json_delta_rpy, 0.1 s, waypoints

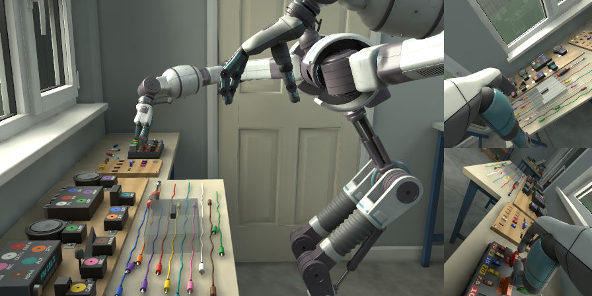R 778 -212 59, 14 2 -99, 5 100 3, 10, tips 24 36 134, 27 78 136, 9 56 80. L 361 582 369, 0 0 -100, -100 0 0, 119, tips 22 14 152, 30 -130 154, 6 -130 154. Base. Camera 445 1503 487, 0 -97 -25, -100 0 0

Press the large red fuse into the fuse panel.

{"right": {"position": {"x": 1.7, "y": 0.0, "z": -6.0}, "rotation": {"roll": 0.3, "pitch": -0.2, "yaw": -0.3}, "grip": 0.00, "thumb": {"thumb_x": 2.0, "thumb_y": 17.5, "thumb_z": -8.0}, "index": {"index_x": 3.0, "index_y": -16.5, "index_z": -9.0}, "middle": {"middle_x": 0.0, "middle_y": 0.0, "middle_z": -0.1}}, "left": {"position": {"x": 0.2, "y": -0.7, "z": 0.2}, "rotation": {"roll": 0.2, "pitch": -0.1, "yaw": 0.3}}, "base": {"forward": 0.2, "left": 0.4, "turn_left": 0.0}}
